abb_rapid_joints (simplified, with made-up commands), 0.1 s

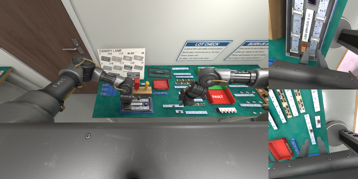R joints 76 56 -111 123 -66 -24 63, 355 -351 142, 0 0 -100, -100 -1 0, 27. L joints 69 3 -116 101 -67 -26 -83, 348 46 67, 0 0 -100, -100 0 0, 24. Torso joints 865. Base. Camera 116 -1 782, 48 0 -88, 0 -100 0
T_ROB_R: MoveAbsJ [75.7,56.0,-110.9,122.7,-65.7,-24.3,62.5], v10, fine, tool0;
T_ROB_R: g_MoveTo 27.3;
T_ROB_L: MoveAbsJ [69.0,2.9,-116.4,100.7,-66.5,-25.8,-82.5], v10, fine, tool0;
T_ROB_L: g_MoveTo 24.1;
Set_torso [865.0];
Set_base [0.0,0.0,0.0];

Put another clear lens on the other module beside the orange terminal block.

T_ROB_R: MoveAbsJ [75.7,56.0,-110.9,122.6,-65.7,-24.2,62.5], v10, fine, tool0;
T_ROB_L: MoveAbsJ [66.9,2.9,-117.5,97.1,-64.0,-26.5,-86.2], v150, fine, tool0;
T_ROB_L: g_MoveTo 20.1;
